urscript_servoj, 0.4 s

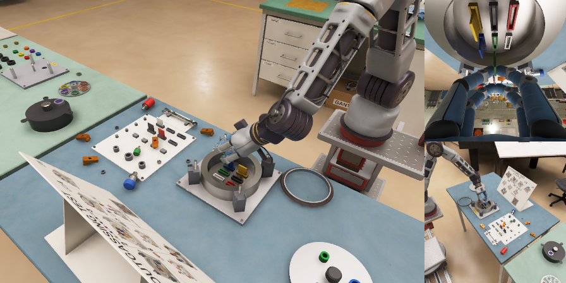R joints 14 29 115 -65 46 37, 751 -291 105, -1 -67 -74, 100 0 -1, 0, tips 18 -7 146, 18 8 147, -18 6 145, -18 -6 146. Torso joints 421. Base. Camera 1280 47 665, -62 -45 -64, -60 80 2
servoj([0.2515, 0.5043, 2.0128, -1.1368, 0.8074, 0.6500])
rq_move(255)
set_thumb([0.018, -0.007, 0.146])
set_index([0.018, 0.008, 0.147])
set_middle([-0.018, 0.006, 0.145])
set_ring([-0.018, -0.006, 0.146])
set_torso([0.421])
set_base([0.000, 0.000, 0.0000])

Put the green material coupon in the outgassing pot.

servoj([0.2493, 0.5331, 2.0187, -1.1605, 0.7915, 0.6911])
set_thumb([0.018, 0.002, 0.142])
set_index([0.018, -0.005, 0.140])
set_middle([-0.018, -0.005, 0.140])
set_ring([-0.018, 0.005, 0.140])
set_base([0.000, 0.000, -0.0001])
